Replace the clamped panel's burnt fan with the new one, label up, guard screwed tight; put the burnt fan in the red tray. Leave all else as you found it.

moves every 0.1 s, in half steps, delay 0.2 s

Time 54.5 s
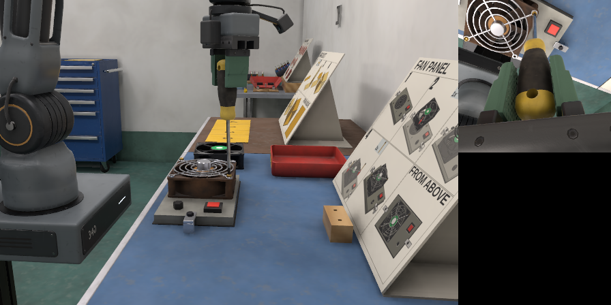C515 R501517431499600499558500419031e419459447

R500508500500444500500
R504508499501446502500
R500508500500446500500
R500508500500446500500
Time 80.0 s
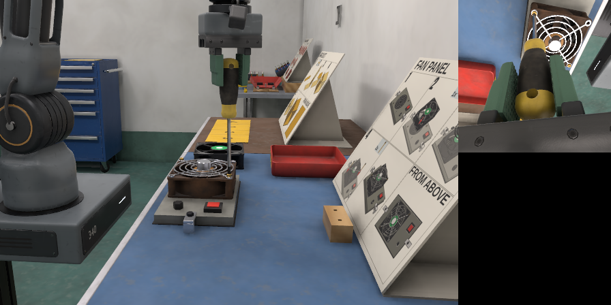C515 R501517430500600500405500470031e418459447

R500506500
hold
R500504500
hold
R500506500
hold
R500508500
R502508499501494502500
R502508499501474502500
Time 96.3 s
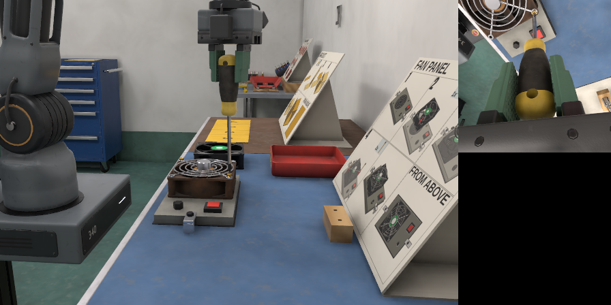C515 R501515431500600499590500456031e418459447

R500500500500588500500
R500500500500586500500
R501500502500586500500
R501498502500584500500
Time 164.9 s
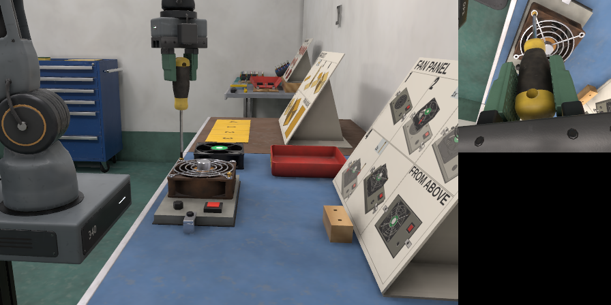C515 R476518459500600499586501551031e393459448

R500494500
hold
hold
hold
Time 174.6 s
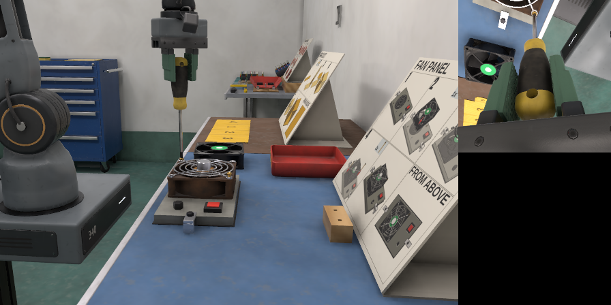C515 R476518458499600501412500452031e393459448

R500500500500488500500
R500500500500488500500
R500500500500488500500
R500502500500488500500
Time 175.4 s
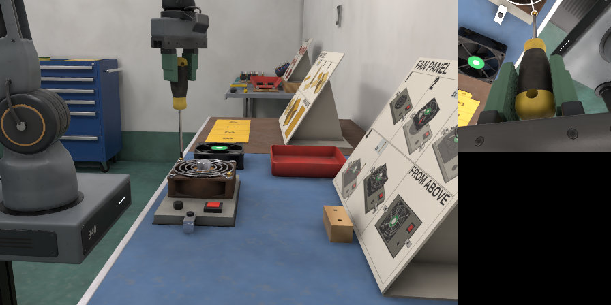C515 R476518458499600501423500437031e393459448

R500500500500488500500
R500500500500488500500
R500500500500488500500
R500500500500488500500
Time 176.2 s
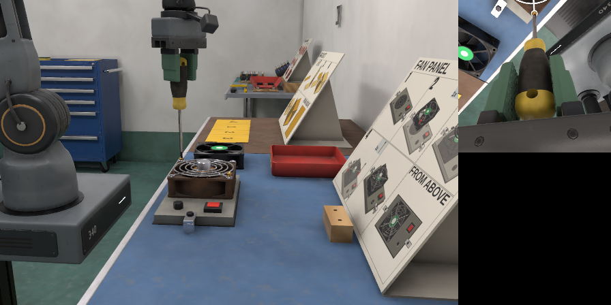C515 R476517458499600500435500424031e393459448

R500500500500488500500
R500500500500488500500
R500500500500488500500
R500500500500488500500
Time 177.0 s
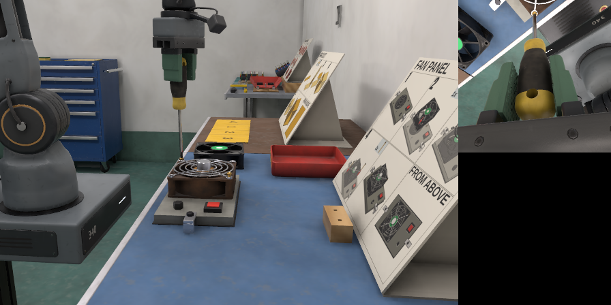C515 R476517458499600500449500414031e393459448

R500500500500488500500
R500500500500488500500
R500500500500488500500
R499500496502488499500
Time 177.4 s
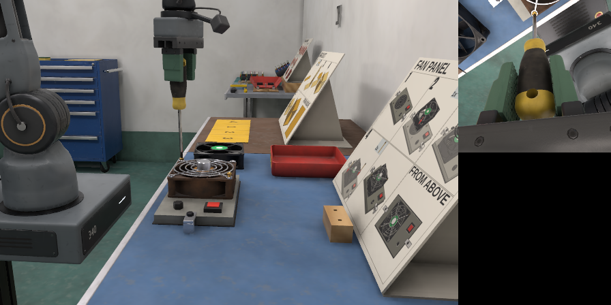C515 R476517458499600500456500410031e393459448

R499500496502488499500
R500500500500490500500
R501500502498488501500
R501502502498488501500
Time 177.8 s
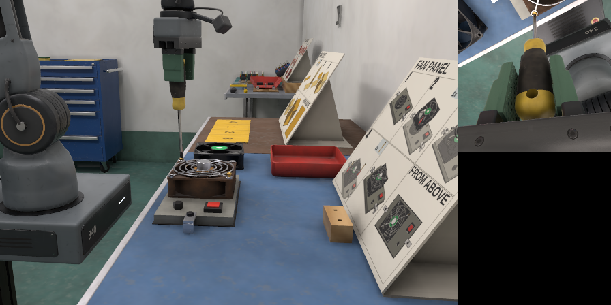C515 R476517458500600501464501407031e393459448

R500500500500488500500
R500500500500488500500
R500500500500490500500
R500500500500488500500
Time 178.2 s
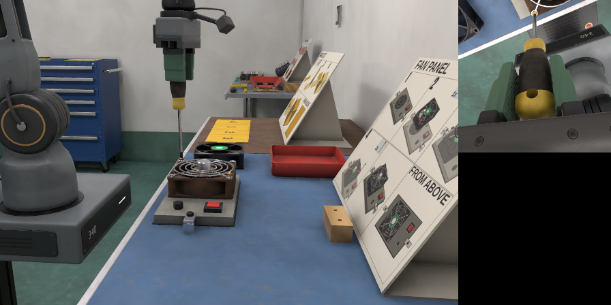C515 R476517458499600500473500404031e393459448

R500500500500488500500
R500500500500488500500
R500500500500488500500
R500500500500490500500
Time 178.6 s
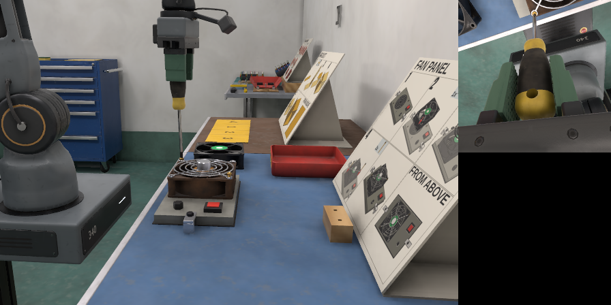C515 R476517458499600500481500402031e393459448

R500500500500490500500
R500500500500488500500
R500500500500488500500
R500500500500488500500
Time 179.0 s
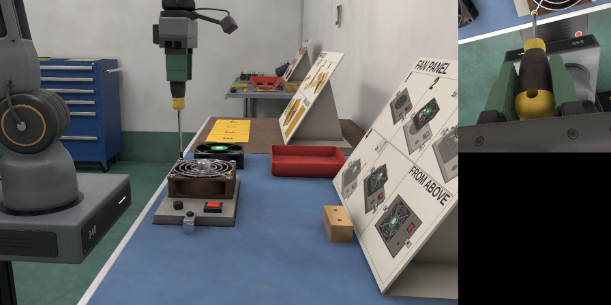C515 R476517458499600500490500401031e393459448

R500500500500488500500
R500500500500488500500
R500500500500488500500
R500500500500488500500
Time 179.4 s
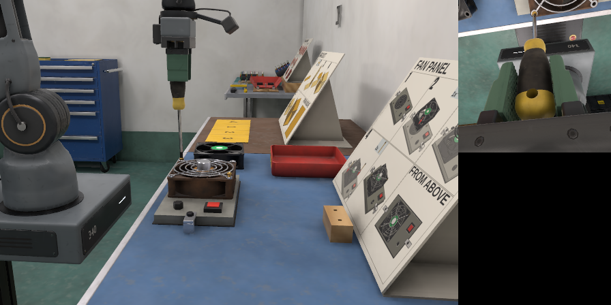C515 R476517458499600500499500400031e393459448

R500500500500490500500
R500500500500490500500
R504500499501488502500
R504500499501488502500
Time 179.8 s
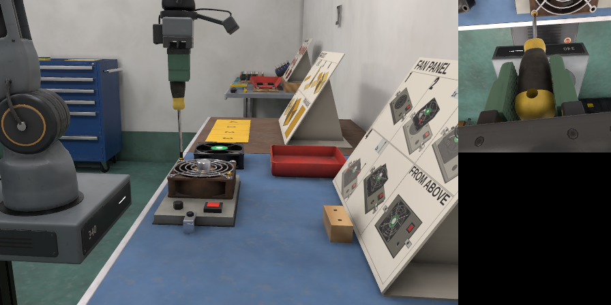C515 R476517458499600500507500400031e393459448

R500500500500488500500
R498500501499488498500
R498500501499488498500
R500500500500490500500
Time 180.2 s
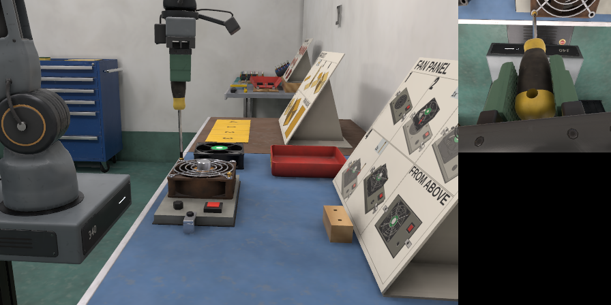C515 R477517458499600500516500401031e394459448

R500502500500488500500
R500500500500488500500
R500500500500488500500
R500500500500488500500
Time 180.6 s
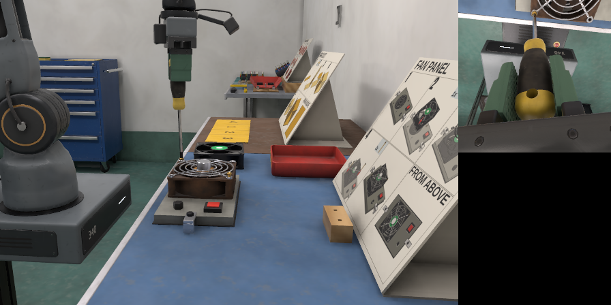C515 R477517458499600499525500403031e393459448

R500500500500488500500
R500500500500490500500
R500500500500490500500
R500500500500488500500
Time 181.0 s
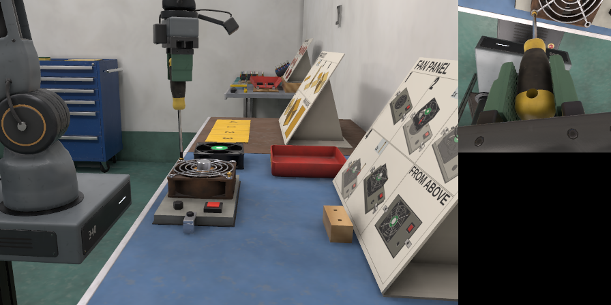C515 R477517458499600499533500406031e393459448

R500500500500488500500
R499500496502488499500
R499500496502488499500
R500500500500488500500
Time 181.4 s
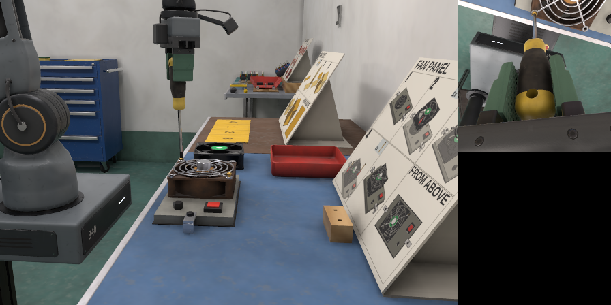C515 R477517458499600499541500409031e393459448

R501500502498488501500
R501502502498488501500
R500500500500490500500
R504500499501492502500
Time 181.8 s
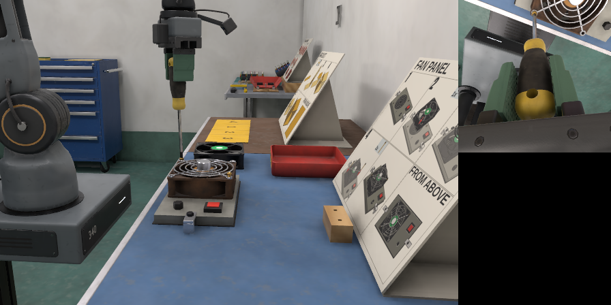C515 R476517458499600499549500413031e393459448

hold
hold
R498500501499500498500
hold
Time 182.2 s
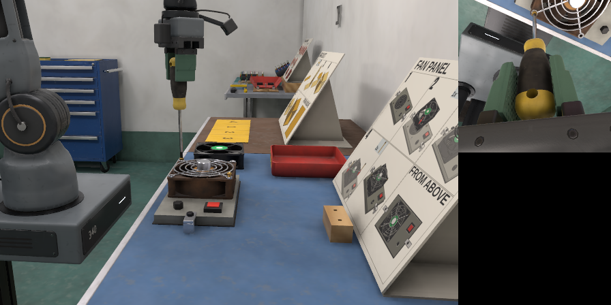C515 R477517458498600500553501415031e394459448

hold
R500502500
hold
R500504500
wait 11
R500506500
hold
R500508500500492500500
R500508500500476500500
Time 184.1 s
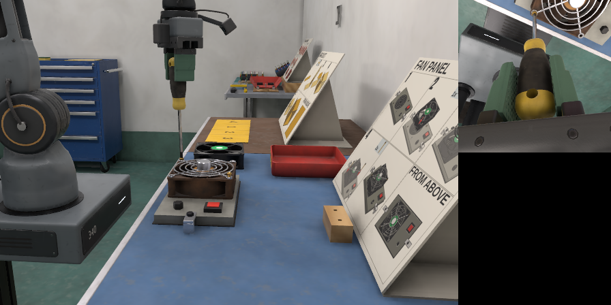C515 R477517458499600499553500415031e393459448

R500508500500466500500
R500506500500462500500
R500508500500462500500
R500508500500462500500
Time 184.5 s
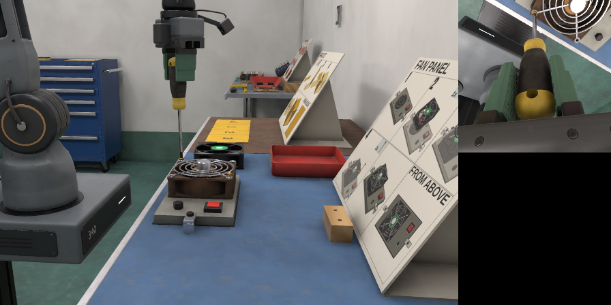C515 R477517458499600499565500424031e393459448

R500506500500462500500
R504508499501462502500
R500508500500462500500
R500508500500462500500
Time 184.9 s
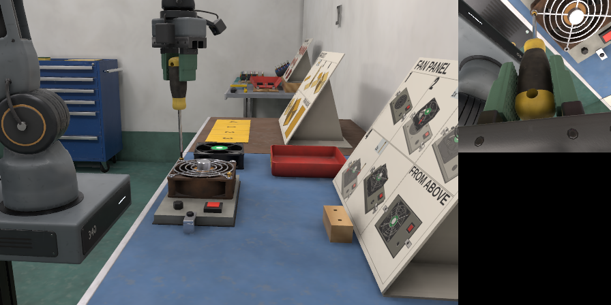C515 R476517459500600499583500445031e393459448

R500506500500462500500
R500506500500462500500
R500508500500462500500
R500508500500462500500
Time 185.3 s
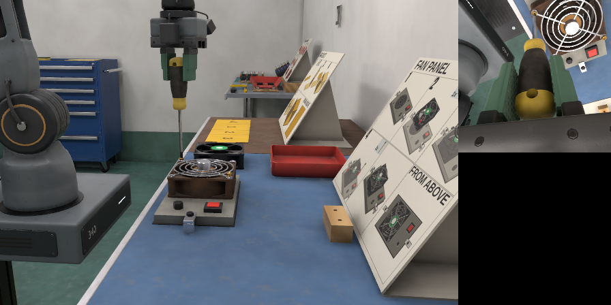C515 R476517459500600499595500470031e393459448

R504508499501462502500
R500508500500462500500
R500508500500462500500
R500508500500462500500
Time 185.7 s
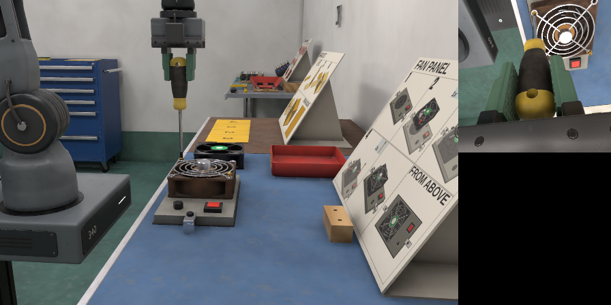C515 R477517459500600499600500497031e393459448

R500506500500462500500
R500508500500462500500
R500508500500462500500
R504508499501462502500
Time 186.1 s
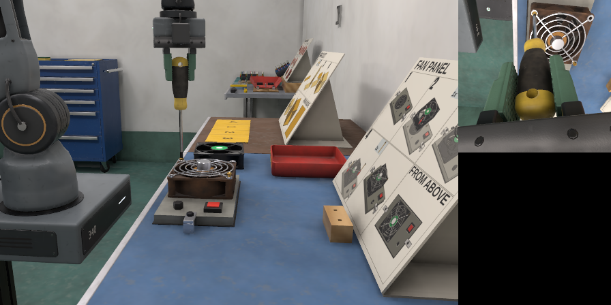C515 R476517459500600499597500524031e392459448

R500508500500462500500
R500508500500462500500
R500508500500462500500
R500508500500462500500
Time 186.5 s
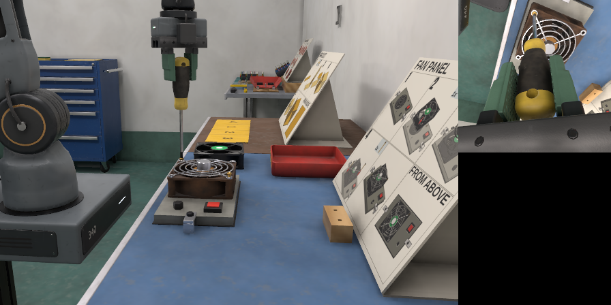C515 R476517459500600499586500550031e393459448

R500508500500462500500
R500508500500462500500
R500502500500472500500
R500498500500490500500
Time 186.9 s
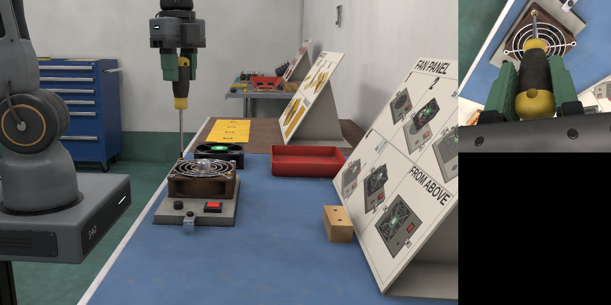C515 R476517459501600499569500572031e392459448

R500498500500504500500
R500498500500510500500
R500498500500508500500
R500496500
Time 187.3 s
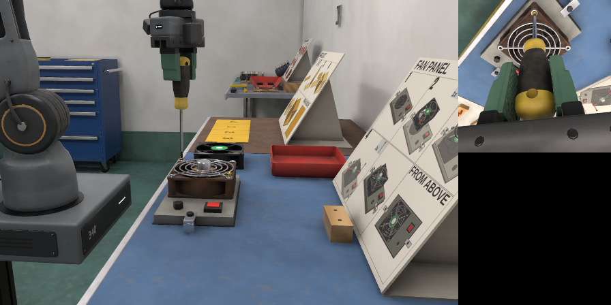C515 R476517459501600499562500579031e392459448

R500496500
R500496500
R500496500
hold
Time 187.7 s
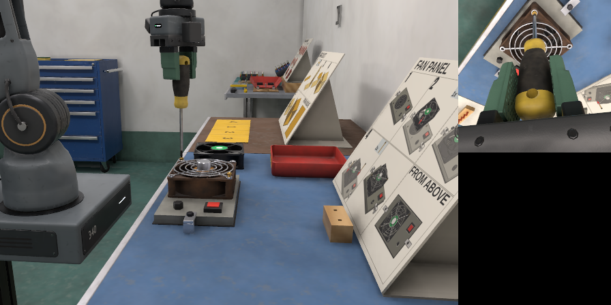C515 R476517459501600499564500577031e392459448

hold
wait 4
R500498500
R500498500500520500500
R500500500500554500500
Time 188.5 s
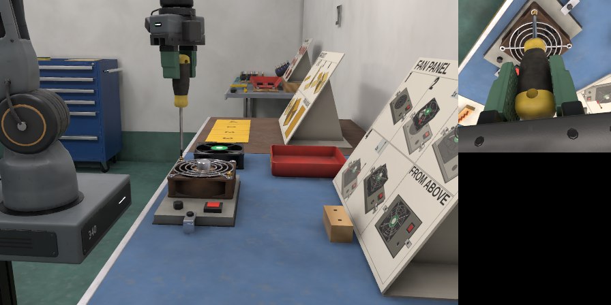C515 R476516459501600499564500577031e392459448

R500500500500576500500
R500500500500584500500
R500500500500586500500
R500500500500586500500
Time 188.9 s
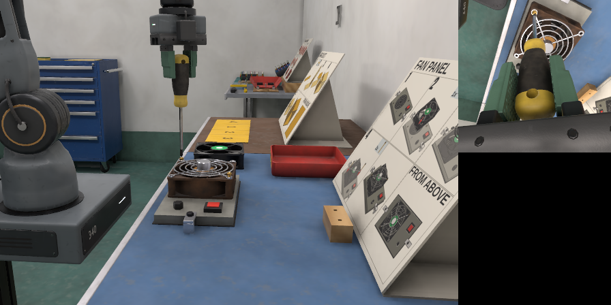C515 R476516459501600499590500544031e392459448

R498500501500586500500
R498500501500586500500
R500500500500586500500
R500498500500584500500
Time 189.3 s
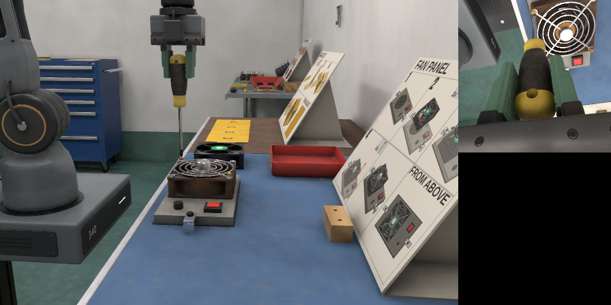C515 R476516459500600499598500481031e392459448

R500498500500584500500
R502500499500586500500
R502500499500588500500
R502500499500586500500
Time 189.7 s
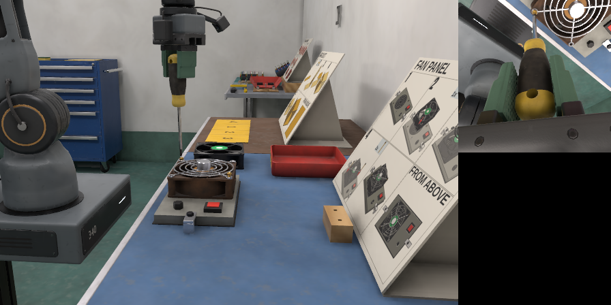C515 R476516459499600499568500427031e393459448

R499500498502586499500
R499500498502586499500
R500498500500586500500
R500498500500586500500
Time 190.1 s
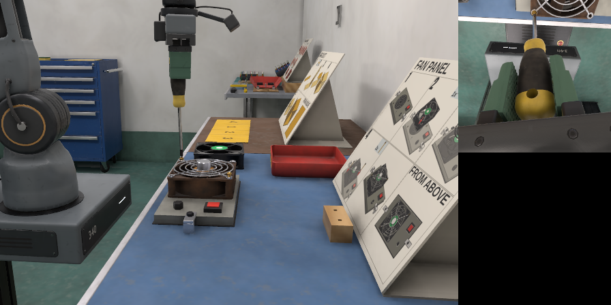C515 R477516458499600500510500401031e393459448

R500498500500586500500
R500498500500586500500
R501500502500566500500
R501500502500532500500
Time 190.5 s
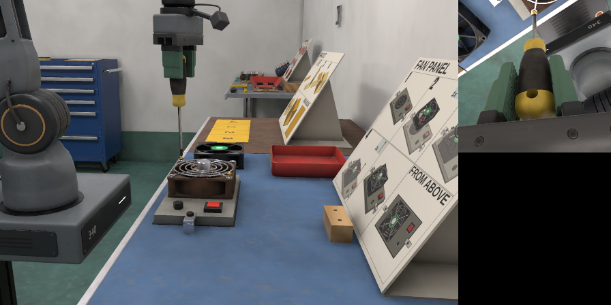C515 R476516458499600501448500414031e393459448

R500500500500508500500
hold
hold
hold
hold
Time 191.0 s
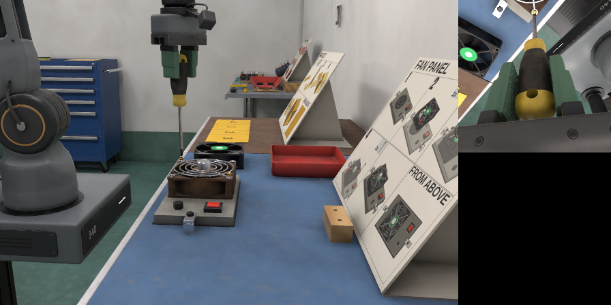C515 R476516458499600501431500428031e393459448

hold
R498500501
hold
R497500499
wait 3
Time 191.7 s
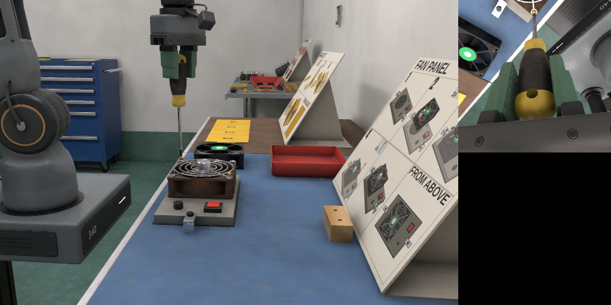C515 R476516458499600501431500428031e393459448

hold
hold
hold
hold
R503498501
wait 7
R500500500
R500502500
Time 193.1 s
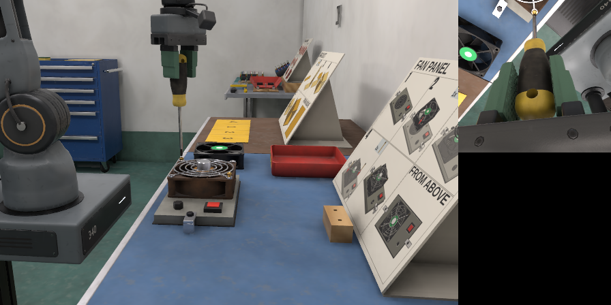C515 R476516458499600501431500428031e393459448

R500504500
R499506498
R499506498
R500504500
R500504500
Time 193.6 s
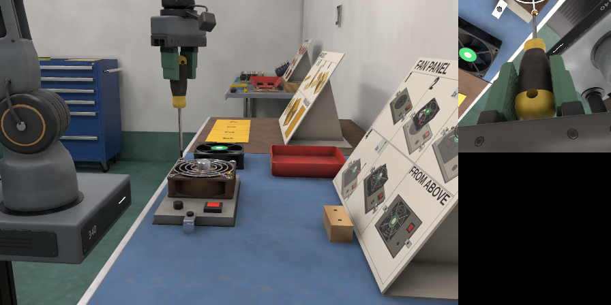C515 R476517458499600501431500428031e393459448

hold
R500506500
R500504500
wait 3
R500506500
hold
hold
R500508500500490500500
R500508500500468500500
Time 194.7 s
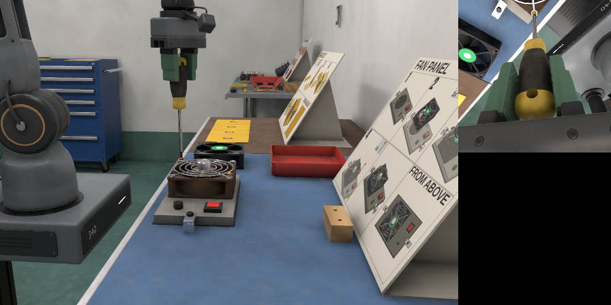C515 R476517458500600501431500428031e393459448

R500508500500450500500
R500508500500446500500
R500506500500446500500
R500506500500446500500
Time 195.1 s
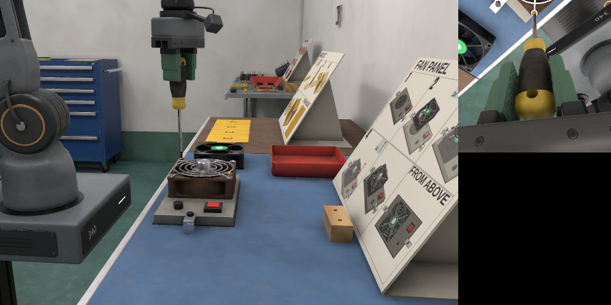C515 R476517458500600501447500415031e393459448

R500508500500446500500
R500508500500446500500
R504508499501444502500
R504508500499446503500
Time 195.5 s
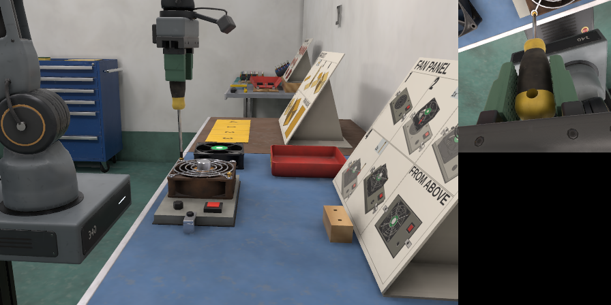C515 R476517458500600500484500401031e393459448

R500506500500446500500
R498508501499444498500
R500506500500444500500
R500508500500446500500
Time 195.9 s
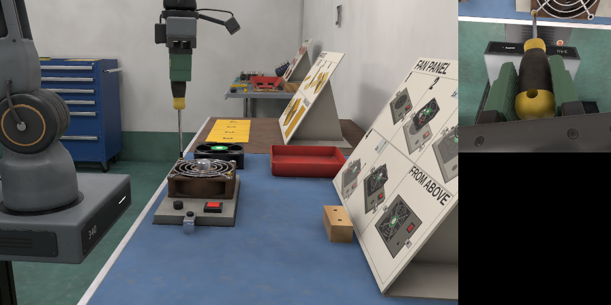C515 R477517458499600500524500403031e394459448

R500508500500446500500
R500506500500444500500
R504506499501444502500
R500508500500446500500
